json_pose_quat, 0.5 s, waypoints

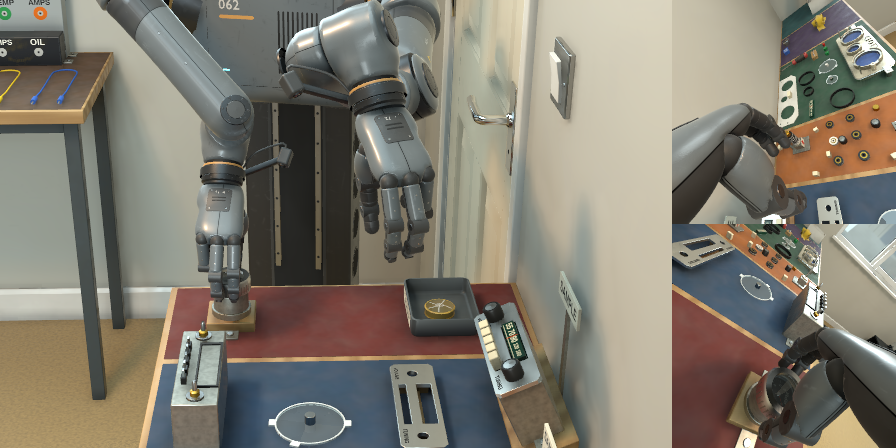R 497 29 870, 0 0 -100, 99 12 0, 66, tips 17 6 123, 27 87 125, 6 88 125, -13 40 67. L 775 294 1097, 0 0 -100, -82 -57 0, 54, tips 16 -12 124, 27 -82 124, 6 -82 124, -13 -40 67. Camera 1886 454 1631, -89 -17 -42, -19 98 0
{"right": {"position": [0.497, 0.029, 0.870], "rotation": [0.001, -0.665, -0.747, 0.000], "gripper": 0.066, "thumb": [0.017, 0.006, 0.123], "index": [0.027, 0.087, 0.125], "middle": [0.006, 0.088, 0.125], "ring": [-0.013, 0.040, 0.067]}, "left": {"position": [0.775, 0.294, 1.097], "rotation": [0.002, 0.885, -0.466, 0.000], "gripper": 0.054, "thumb": [0.016, -0.012, 0.124], "index": [0.027, -0.082, 0.124], "middle": [0.006, -0.082, 0.124], "ring": [-0.013, -0.040, 0.067]}}

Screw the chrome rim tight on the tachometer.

{"right": {"position": [0.498, 0.029, 0.870], "rotation": [0.000, -0.528, -0.849, -0.003], "thumb": [0.016, 0.005, 0.123]}, "left": {"position": [0.776, 0.293, 1.096], "thumb": [0.017, -0.011, 0.124], "ring": [-0.013, -0.040, 0.066]}}
